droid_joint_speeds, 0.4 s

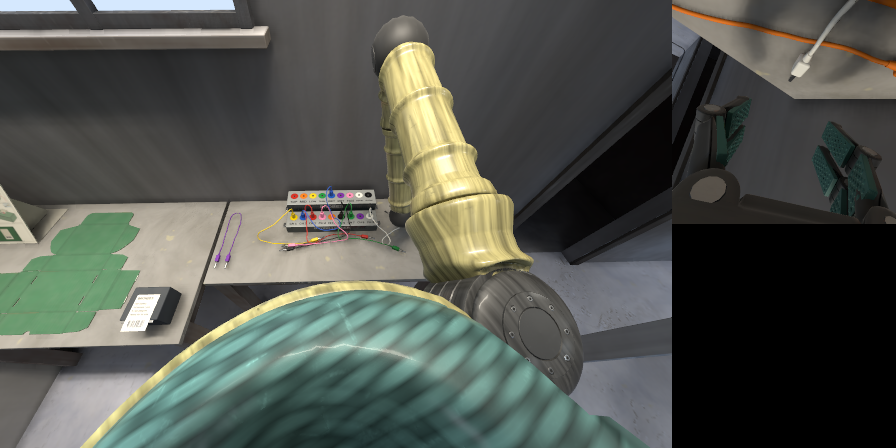R joints 109 23 -20 121 -142 -63 21, 465 -688 88, 20 -86 -47, 97 23 1, 80. Torso joints 816. Base. Head -30 54. Camera 113 -37 835, 50 -29 -81, -51 -86 0

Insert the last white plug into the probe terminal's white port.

[-0.12, 0.00, 0.11, -0.11, 0.18, 0.01, -0.02, 0.62, -0.001, 0.000, 0.000, 0.000, 0.00, 0.00]
